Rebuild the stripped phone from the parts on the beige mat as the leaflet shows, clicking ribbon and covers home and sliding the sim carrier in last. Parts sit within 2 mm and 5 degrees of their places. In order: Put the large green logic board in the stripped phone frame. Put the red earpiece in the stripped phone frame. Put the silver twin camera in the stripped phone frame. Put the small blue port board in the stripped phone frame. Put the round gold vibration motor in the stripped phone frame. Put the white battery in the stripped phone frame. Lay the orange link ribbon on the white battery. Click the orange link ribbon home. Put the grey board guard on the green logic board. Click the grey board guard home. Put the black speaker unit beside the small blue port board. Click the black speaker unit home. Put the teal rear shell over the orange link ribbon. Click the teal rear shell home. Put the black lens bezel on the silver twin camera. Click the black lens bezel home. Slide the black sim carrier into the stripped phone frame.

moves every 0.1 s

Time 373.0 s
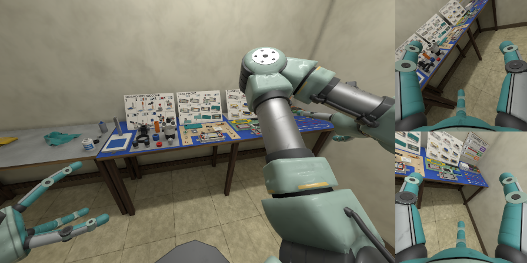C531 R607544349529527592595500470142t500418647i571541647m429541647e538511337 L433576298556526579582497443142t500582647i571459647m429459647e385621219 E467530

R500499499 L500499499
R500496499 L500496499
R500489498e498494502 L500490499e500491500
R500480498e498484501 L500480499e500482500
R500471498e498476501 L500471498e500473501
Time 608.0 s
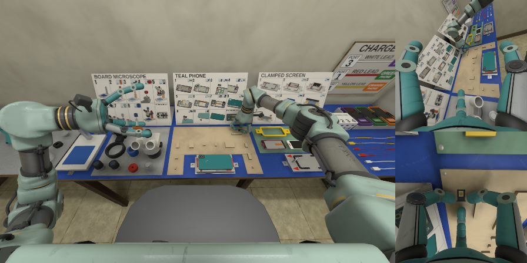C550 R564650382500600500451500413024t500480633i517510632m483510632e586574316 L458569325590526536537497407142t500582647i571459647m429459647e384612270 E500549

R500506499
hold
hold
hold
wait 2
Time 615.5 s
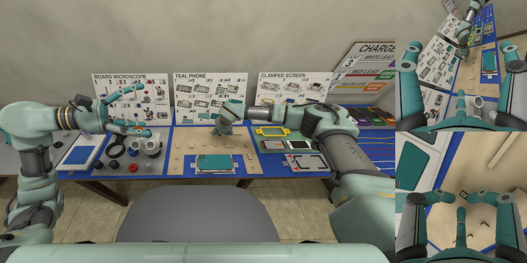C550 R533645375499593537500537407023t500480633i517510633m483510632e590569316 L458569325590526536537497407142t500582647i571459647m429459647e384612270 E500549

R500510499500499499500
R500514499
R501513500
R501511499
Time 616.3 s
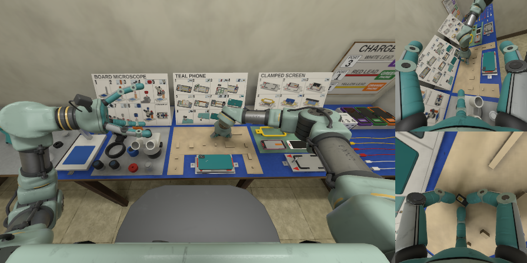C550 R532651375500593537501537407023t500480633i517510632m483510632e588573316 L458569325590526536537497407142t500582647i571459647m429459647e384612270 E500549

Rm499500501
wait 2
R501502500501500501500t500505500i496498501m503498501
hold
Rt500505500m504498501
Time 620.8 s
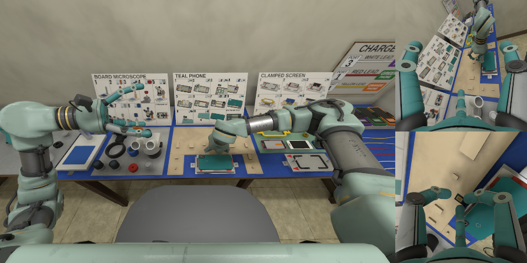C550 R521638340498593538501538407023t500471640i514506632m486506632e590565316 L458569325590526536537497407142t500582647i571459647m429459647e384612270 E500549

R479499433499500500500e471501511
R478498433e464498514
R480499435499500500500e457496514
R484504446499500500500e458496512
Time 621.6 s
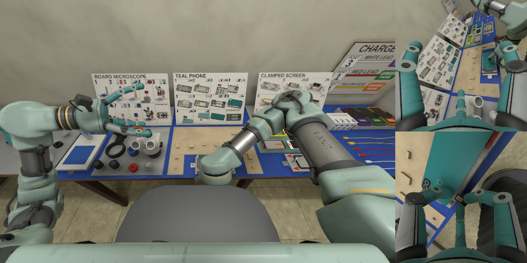C550 R511643311499593537501537407023t500471640i514506632m486506632e568563323 L458569325590526536537497407142t500582647i571459647m429459647e385612270 E500549

Re494497501
hold
Rt500493502
hold
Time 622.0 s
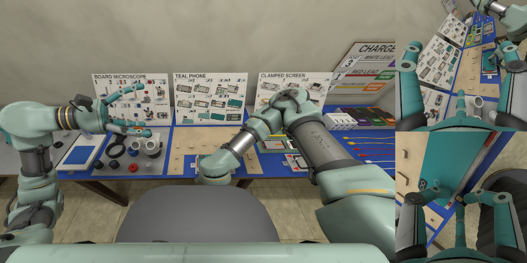C550 R511644311499593536501536407026t500468641i514506632m486506632e566562324 L458569325590526536537497407142t500582647i571459647m429459647e385612270 E500549

Rt500493502
Rt500493502
R501499500t500493502
R502499502t500493502
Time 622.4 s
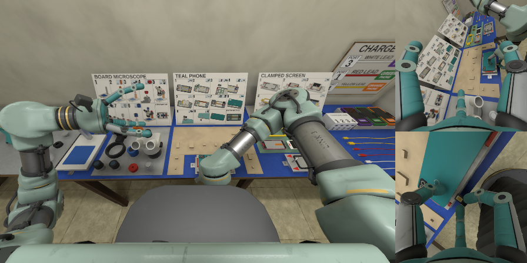C550 R511644311499593536501536407032t500459644i514506632m486506632e567562324 L458569325590526536537497407142t500582647i571459647m429459647e385612270 E500549

R502499504499500501500
hold
hold
R501500500500500500500
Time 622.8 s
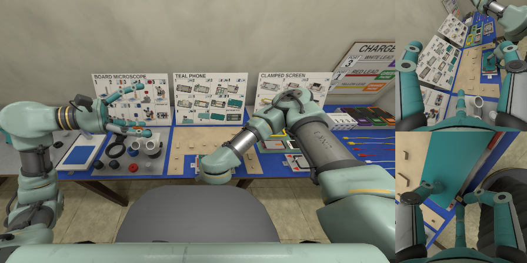C550 R511644312498593535500535407034t500456645i514506632m486506632e568562323 L458569325590526536537497407142t500582647i571459647m429459647e385612270 E500549

hold
R501499499
hold
R501499499
R500499500
hold
R500500500
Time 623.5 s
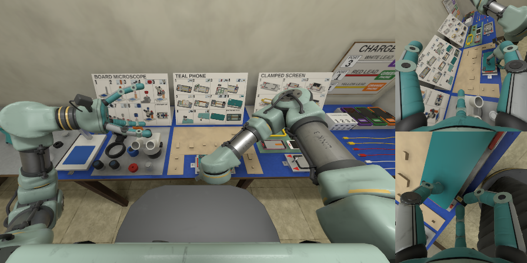C550 R511644313498593536500536407034t500456645i514506632m486506632e568562324 L458569325590526536537497407142t500582647i571459647m429459647e385612270 E500549

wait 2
R501500500501499500500t500496500
R501500501
Rt500496500
Rt500496500
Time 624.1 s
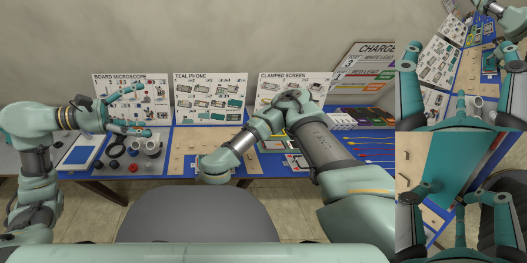C550 R511645313498593536501536407036t500452645i514506632m486506632e568562324 L458569325590526536537497407142t500582647i571459647m429459647e385612270 E500549

R501498500t500496500
hold
hold
hold
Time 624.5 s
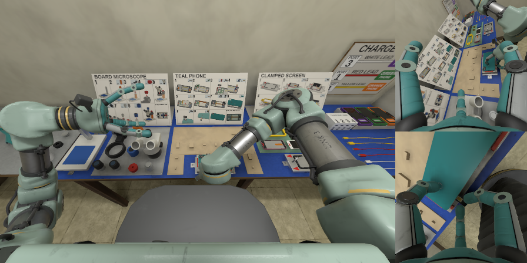C550 R511645313498593536501536407039t500448645i514506632m486506632e568562324 L458569325590526536537497407142t500582647i571459647m429459647e385612270 E500549

hold
hold
hold
R502499500
hold
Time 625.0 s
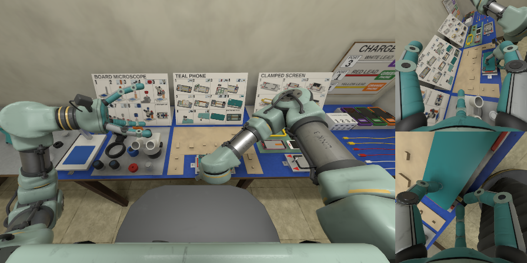C550 R511644313498593536501536407039t500448645i514506632m486506632e568562324 L458569325590526536537497407142t500582647i571459647m429459647e385612270 E500549

hold
R501499499
hold
hold
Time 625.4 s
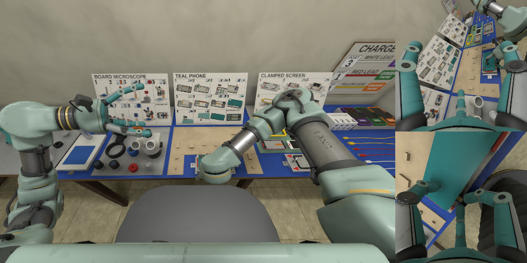C550 R512644313498593536501537407039t500448645i515505632m486506632e569562323 L458569325590526536537497407142t500582647i571459647m429459647e385612270 E500549

R501499501
R501499503
R501499505
R501499505
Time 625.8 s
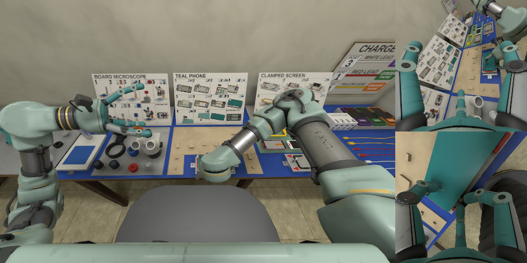C550 R512645315498593536501536407039t500448645i514505632m486506632e569562323 L458569325590526536537497407142t500582647i571459647m429459647e385612270 E500549

hold
hold
hold
hold
Rt500499500i498500499m501500499
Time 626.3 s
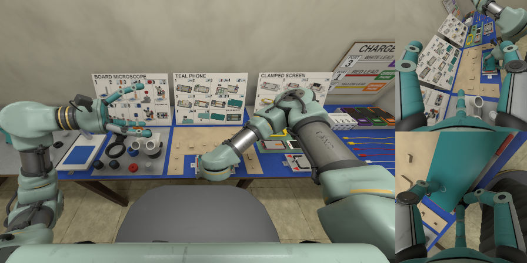C550 R512645315498593536501536407039t500448645i514505632m486506632e570562323 L458569325590526536537497407142t500582647i571459647m429459647e385612270 E500549

Rt500500501i499500500m501500500
Rt500497501i501501500m499501500
Rt500495502i503502500m497502500
Rt500492502i504502500m496502500
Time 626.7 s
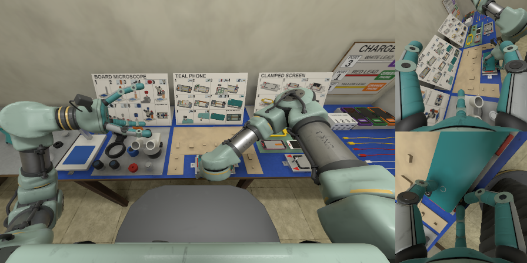C550 R512645315498593536501536407045t500443646i516507632m484507632e570562323 L458569325590526536537497407142t500582647i571459647m429459647e385612270 E500549

Rt500500503i515510504m485509504
Rt500511499m486509504
Rt500517494i510508503
Rt500516491m496504501
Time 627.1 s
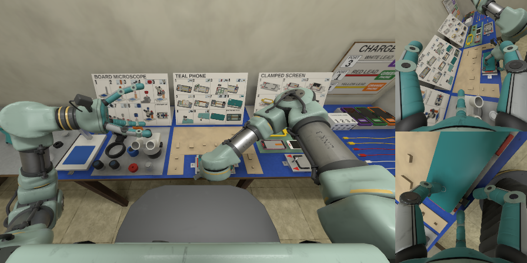C550 R512645315498593536501537407058t500455644i529516636m471516636e570562323 L458569325590526536537497407142t500582647i571459647m429459647e385612270 E500549

Rt500513490
hold
Rt500503497
R501498499
hold
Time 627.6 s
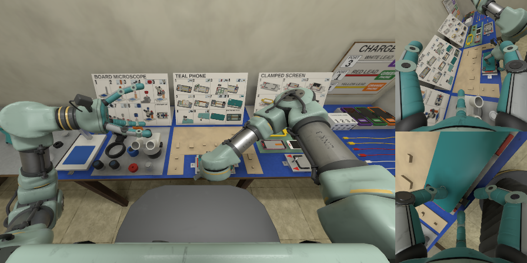C550 R512645315498593536501536407053t500465636i530517636m470517636e570562323 L458569325590526536537497407142t500582647i571459647m429459647e385612270 E500549

R501496499
R501495499
R501493499
R501491499
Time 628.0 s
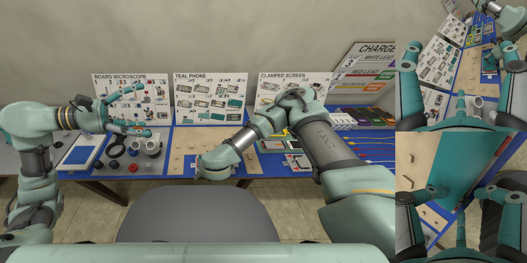C550 R512643315498593536501536407053t500465636i530517636m470517636e570561323 L458569325590526536537497407142t500582647i571459647m429459647e385612270 E500549

R500491499
hold
hold
R501498499
hold
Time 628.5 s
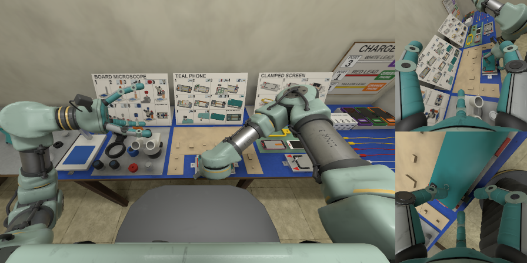C550 R512641315498593536501536407053t500465636i530517636m470517636e570559323 L458569325590526536537497407142t500582647i571459647m429459647e385612270 E500549

hold
R501499500501490496500t500504496i496498497m503498496
R500498500502480491500
R500498500502471487500t500504497m503498497e483479504
R500498500502467485500i497499499m503498499
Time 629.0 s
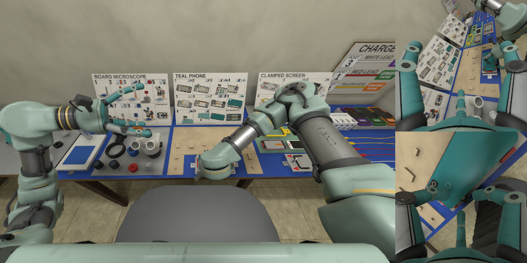C550 R511641316499593537519537409045t500469632i526515633m473515633e567556324 L458569325590526536537497407142t500582647i571459647m429459647e384612270 E500549

R500498499502464485500t500502500
R501498499502464484500e480473502
R501498499502463484500t500498501i499499499
R501498500502464484500t500504498i493496496m507496497
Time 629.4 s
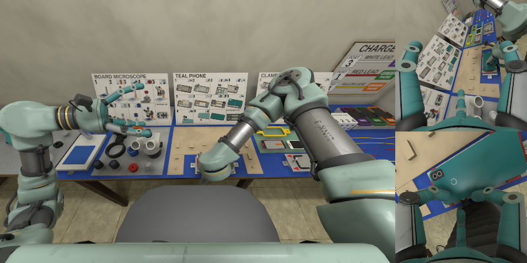C550 R511641316499592539559532426041t500470633i524514633m476514632e560548325 L458569325590526536537497407142t500582647i571459647m429459647e385612270 E500549

R501498500502466485500t500502500i500499500m500500501
R501498500502470486500i501501501m499501501
R501498499502479490500
R501498499501489495500
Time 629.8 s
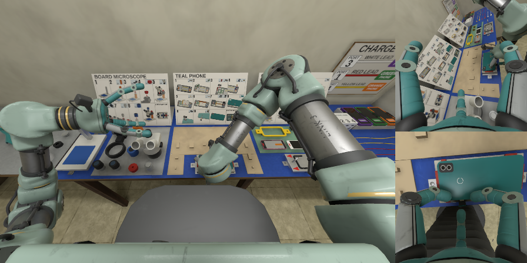C550 R511641316500591541585522451038t500472633i523514632m477514633e554542324 L458569325590526536537497407142t500582647i571459647m429459647e385612270 E500549

hold
hold
hold
hold
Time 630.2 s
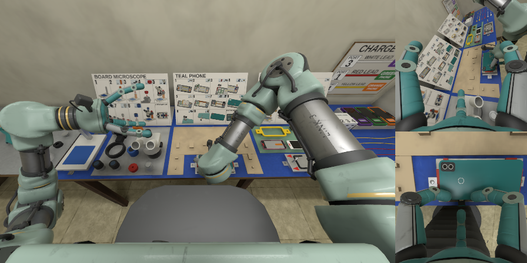C550 R511641316500591541587520454039t500472633i524514632m476514633e553541324 L458569325590526536537497407142t500582647i571459647m429459647e385612270 E500549

R500503500e498502500
R499507501499500500500e500504501
R499507503e499505500
R500504505
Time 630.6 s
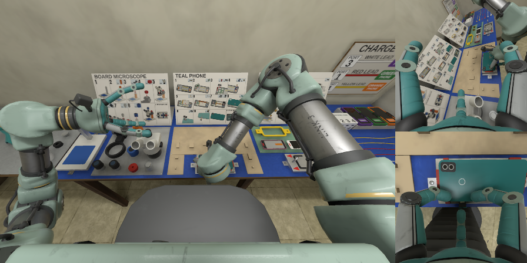C550 R511642317500592540587520454039t500472633i524514632m476514633e553542324 L458569325590526536537497407142t500582647i571459647m429459647e385612270 E500549

R501501506
R501500507
R501499507
R501499507
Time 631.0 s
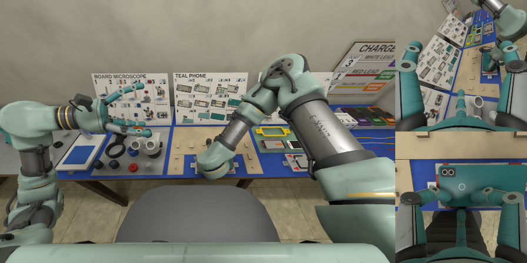C550 R511643319500592540587520454039t500472633i524514632m476514633e554542324 L458569325590526536537497407142t500582647i571459647m429459647e385611270 E500549

R501499507
R500499506
R500499504
hold
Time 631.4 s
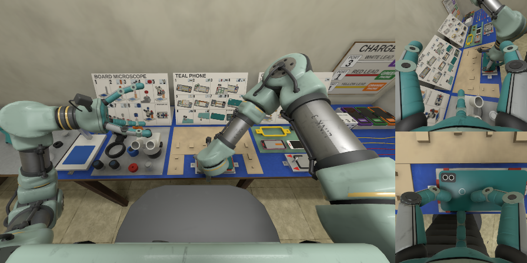C550 R511643321500592540587520454039t500472633i524514632m476514633e555541324 L458569325590526536537497407142t500582647i571459647m429459647e385611270 E500549

hold
hold
R501497496
R501495491
R501489486
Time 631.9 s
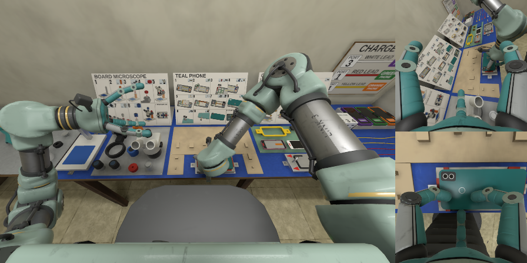C550 R511642320500592540587520454039t500472633i524514632m476514633e555541324 L458569325590526536537497407142t500582647i571459647m429459647e385611270 E500549

R501483483
R501479483
R501480485
R501486489
